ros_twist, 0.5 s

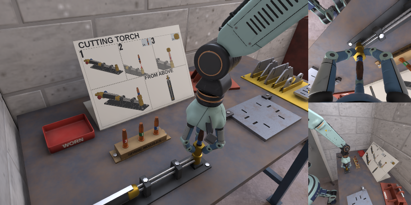R 317 173 81, 0 0 -100, 82 58 0, 22, tips 0 -19 146, 16 10 146, -17 9 146. Base. Camera -10 422 497, 77 -28 -58, -32 -95 2

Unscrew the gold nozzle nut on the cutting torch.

twist: {linear: {x: 0.001, y: 0.000, z: 0.001}, angular: {x: 0.00, y: 0.00, z: 2.15}}
gripper: {position: 0.007}
thumb: {thumb_x: 0.000, thumb_y: 0.000, thumb_z: 0.000}
index: {index_x: 0.000, index_y: 0.000, index_z: 0.000}
middle: {middle_x: 0.000, middle_y: 0.000, middle_z: 0.000}
cmd_vel: {linear: {x: 0.000, y: 0.000}, angular: {z: 0.000}}
